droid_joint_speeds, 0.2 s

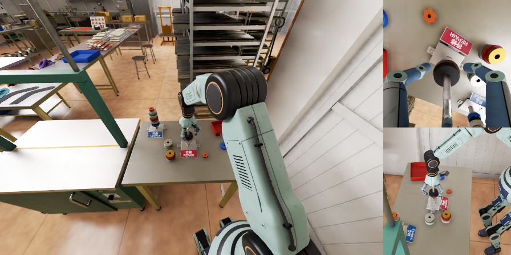R joints -2 34 87 0 51 -69, 539 21 126, -1 0 -100, 32 95 0, 73, tips 0 -45 147, 38 22 147, -38 22 147. Torso joints 268. Base. Camera 48 182 718, 65 -24 -72, -35 -94 0

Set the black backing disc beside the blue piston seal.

[0.00, 0.02, 0.01, 0.00, -0.03, 0.00, 0.64, 0.000, 0.065, 0.000, -0.051, -0.031, 0.000, 0.055, -0.032, 0.000, 0.000, 0.000, 0.000, 0.00]
